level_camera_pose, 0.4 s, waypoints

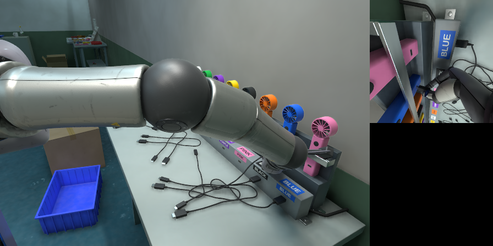R 264 350 548, 32 4 95, -14 99 1, 0, tips 11 31 105, 14 47 106, 6 38 54, -8 36 48. Base. Camera 1269, 0 43 90, 100 -1 0
R566587387532504595486599501000t500500500i500500500m500500500r500500500 B500500500

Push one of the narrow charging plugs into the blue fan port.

Rt503515495i503484494m500500499r499500499
